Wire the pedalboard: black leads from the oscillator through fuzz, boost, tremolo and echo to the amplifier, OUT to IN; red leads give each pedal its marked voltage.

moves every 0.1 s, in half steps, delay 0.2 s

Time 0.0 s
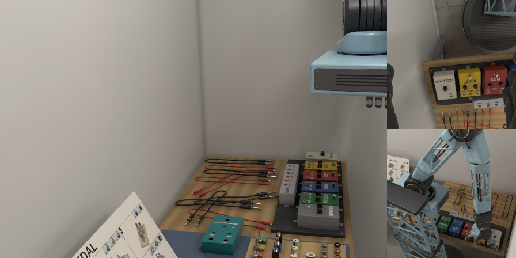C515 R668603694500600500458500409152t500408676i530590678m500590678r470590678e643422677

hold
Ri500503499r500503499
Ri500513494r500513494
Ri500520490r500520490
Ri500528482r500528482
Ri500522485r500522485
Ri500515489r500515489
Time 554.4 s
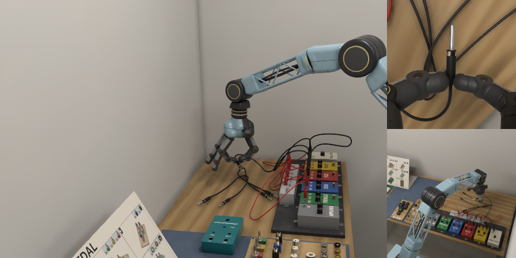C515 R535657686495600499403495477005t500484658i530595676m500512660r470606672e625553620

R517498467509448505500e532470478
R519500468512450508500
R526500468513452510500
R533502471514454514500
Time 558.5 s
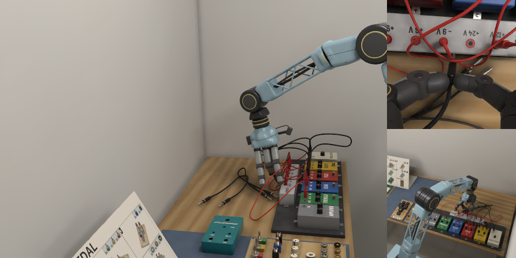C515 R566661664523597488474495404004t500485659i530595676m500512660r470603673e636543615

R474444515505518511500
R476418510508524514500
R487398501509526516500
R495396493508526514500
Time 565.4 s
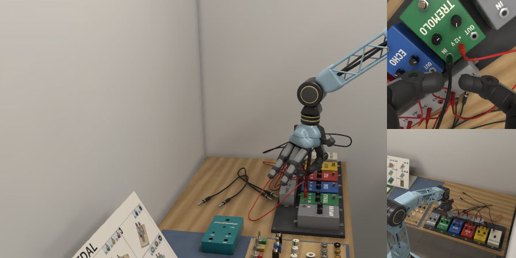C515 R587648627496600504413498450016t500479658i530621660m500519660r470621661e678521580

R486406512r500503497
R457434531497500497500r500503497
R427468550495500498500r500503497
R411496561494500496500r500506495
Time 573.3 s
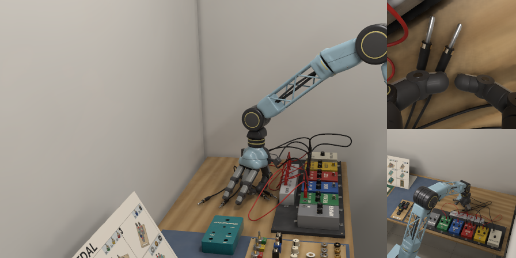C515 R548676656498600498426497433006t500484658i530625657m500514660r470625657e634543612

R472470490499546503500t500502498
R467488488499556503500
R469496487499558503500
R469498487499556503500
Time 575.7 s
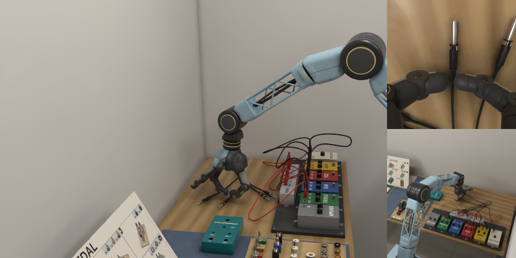C515 R523674647493600505415491551006t500484658i530625657m500513660r470625657e618549596

R496508502
R499510498500500500500
R500510500
R500512500
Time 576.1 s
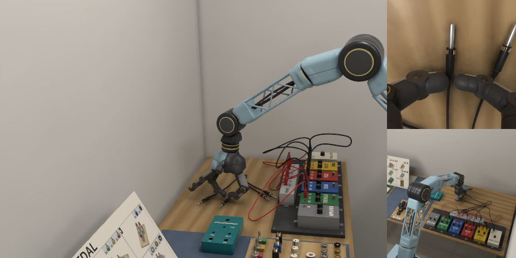C515 R522675647492600505413491548006t500484658i530625657m500513660r470625657e617551596

R502512499
R500512500
R500510500
R500512500
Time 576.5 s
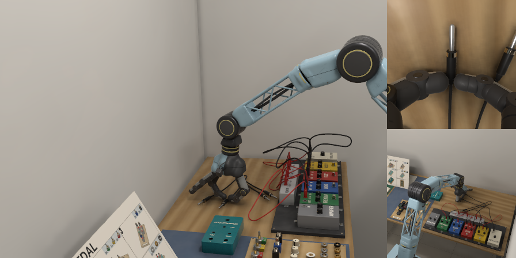C515 R522678647492600505413491549006t500484658i530625657m500513660r470625657e616552597

R500500500
hold
hold
hold
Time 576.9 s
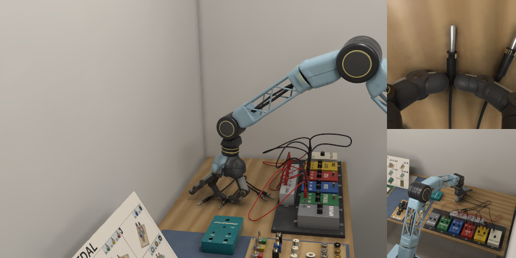C515 R522678647492600505413491549006t500484658i530625657m500514660r470625657e615552597

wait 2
R500498500
R497496499m500498499
Rt500503498i500497503m500495497r500497503
Ri500493506m500494497r500493506
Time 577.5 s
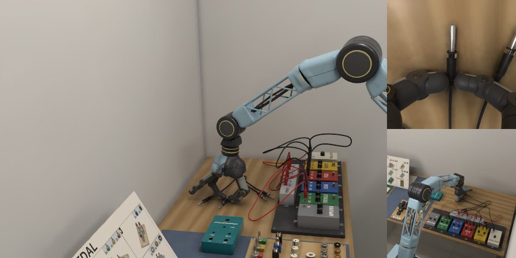C515 R522678647492600505413491549006t500484658i530625657m500513660r470625657e615552597

Rt500504498i500493506m500494497r500493506
Ri500493506m500493497r500493506
Rt500505497i500492506r500492506
Rt500506497i500492506m500492496r500492506
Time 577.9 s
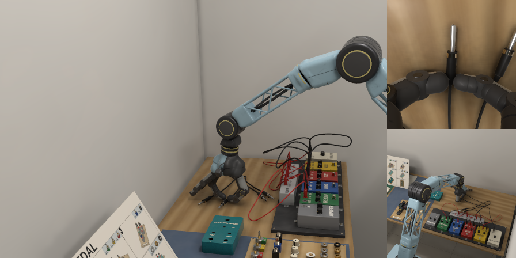C515 R521678647492600505413491549005t500484658i530619662m500512660r470619662e615552597

R500494500m500491495
R500486500i500494504r500494504
R500472500
R502466499t500507496i500495503m500490495r500495503
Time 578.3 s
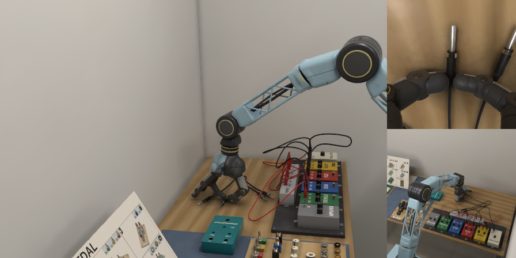C515 R521677647492600505413491549005t500484658i530611668m500512660r470611668e616552597

R502476499i500496503r500496503
hold
hold
Ri500502498r500502498
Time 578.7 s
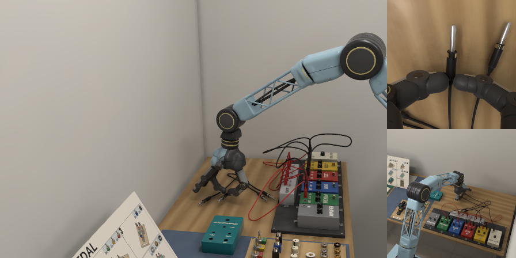C515 R522672647492600505413491549005t500484658i530606672m500512660r470606672e618550596

hold
Re495502493
Re491504484
R500500500e490504480
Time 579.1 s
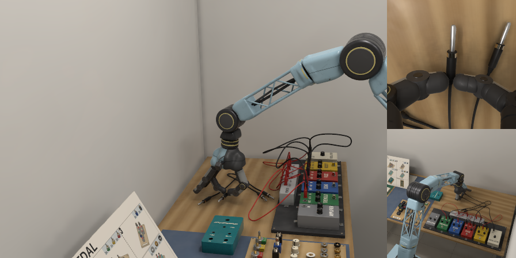C515 R522672647492600505413491549005t500484658i530603674m500512660r470603674e618550596

Re490504480
R502494504500492500500
R508488508500482500500
R516480517497470499500
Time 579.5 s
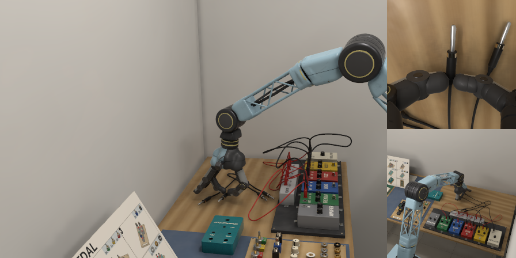C515 R522672647492600504413491548005t500484658i530602674m500512660r470602674e616550592

R517474521497456499500
R520470526497450499500
R523470525497448499500e521490530
R523472525497448499500
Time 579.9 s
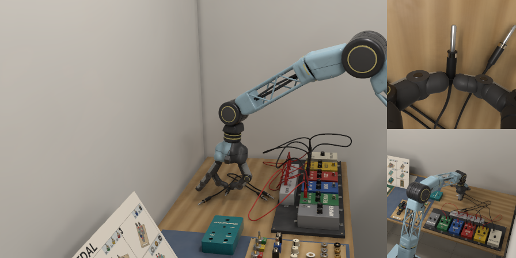C515 R524667650492600501403492523005t500484658i530602674m500512660r470602674e619549596

R523476523497448497500
R523478525497448497500
R523478523497448497500
R524478520498450496500
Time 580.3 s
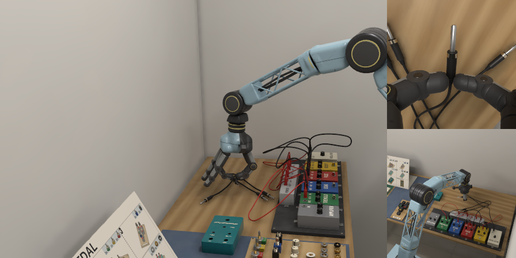C515 R530661656493600496402493484005t500484658i530602674m500512660r470602674e624547603

R526482520498450496500
R526482520499448498500
R526482520499448498500
R525484518499448498500
